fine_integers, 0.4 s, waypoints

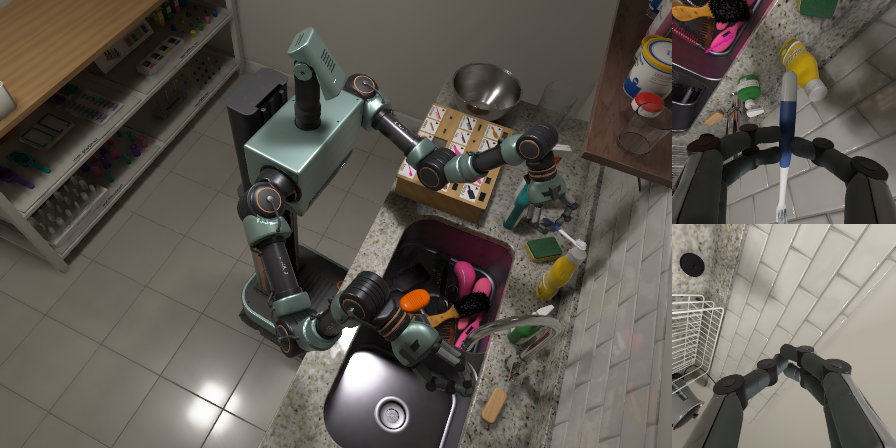R 659 -419 1345, 95 -12 -29, 31 55 78, 0, tips 0 -4 145, 12 4 146, -12 6 146. L 712 99 1235, 57 -19 -80, 62 74 27, 7, tips 0 14 129, 12 -10 130, -12 -9 130. Base. Camera 557 -738 2193, -26 48 -84, 85 53 4
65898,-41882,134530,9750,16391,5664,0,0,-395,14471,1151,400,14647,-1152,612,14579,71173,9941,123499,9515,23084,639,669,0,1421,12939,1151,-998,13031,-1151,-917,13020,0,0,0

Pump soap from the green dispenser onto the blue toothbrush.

68045,-35849,134530,12906,17541,8376,0,0,-196,14343,1152,149,14517,-1151,610,14521,72023,10467,114499,9290,24876,-143,0,0,-63,11940,1152,32,12575,-1152,90,12500,-11,-6,-4
